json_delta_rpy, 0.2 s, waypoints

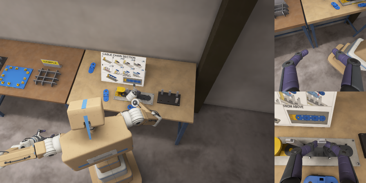R 438 -428 96, 56 -35 -75, -52 -85 1, 13, tips 0 -13 145, 0 17 146. L 279 363 190, 48 -50 -72, -72 -70 0, 68, tips 0 43 146, 0 -42 147. Base. Camera -540 -95 1895, 47 -17 -87, -36 -93 -1

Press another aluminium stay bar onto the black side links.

{"right": {"position": {"x": 0.9, "y": 0.6, "z": -3.0}, "rotation": {"roll": 0.2, "pitch": -0.1, "yaw": 0.1}, "grip": 0.00, "thumb": {"thumb_x": 0.0, "thumb_y": 29.7, "thumb_z": -17.9}, "index": {"index_x": 0.0, "index_y": -46.2, "index_z": -31.9}}, "left": {"position": {"x": -0.2, "y": -0.3, "z": 0.1}, "grip": 0.55, "thumb": {"thumb_x": 0.0, "thumb_y": 0.7, "thumb_z": -0.3}, "index": {"index_x": 0.0, "index_y": -0.3, "index_z": 0.0}}}
